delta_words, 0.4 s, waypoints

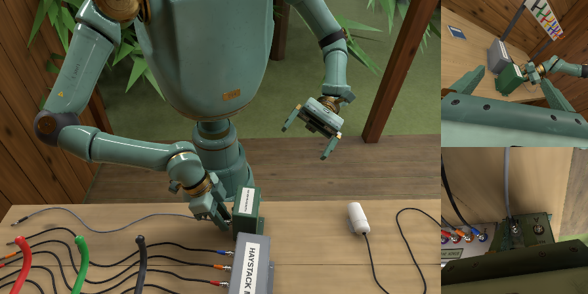R -19 646 420, 43 88 -19, 18 12 98, 26. L 194 500 557, -57 12 -81, -77 -41 48, 110. Base. Camera 694, -3 68 74, 100 5 0

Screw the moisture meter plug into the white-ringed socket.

R right 1 down 1 away 1 tipnear 41 tipleft 8 L right 0
